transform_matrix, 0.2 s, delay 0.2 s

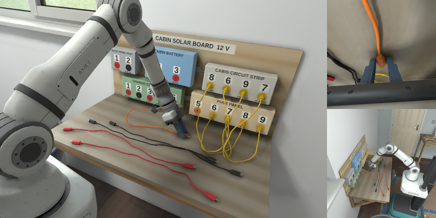R 631 -110 16, 6 -57 -82, 99 13 -1, 24. Camera -70 -435 547, 75 47 -48, 55 -83 6
matrix: -0.112 0.992 0.063 0.631 0.814 0.128 -0.566 -0.110 -0.569 -0.013 -0.822 0.016; gripper: 0.024

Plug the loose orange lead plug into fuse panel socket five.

matrix: -0.112 0.992 0.063 0.631 0.815 0.128 -0.566 -0.110 -0.569 -0.013 -0.822 0.016; gripper: 0.001
